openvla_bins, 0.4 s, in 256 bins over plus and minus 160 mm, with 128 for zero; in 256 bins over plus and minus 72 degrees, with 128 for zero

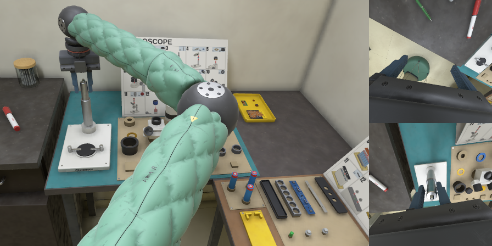R -320 -110 945, -9 80 59, 96 -10 28, 30. L -619 -56 697, -9 80 59, 90 -19 40, 110. Camera 680, 10 -80 -59

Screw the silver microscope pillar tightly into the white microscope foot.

128 129 127 135 62 80 70 128 128 128 128 128 128 255
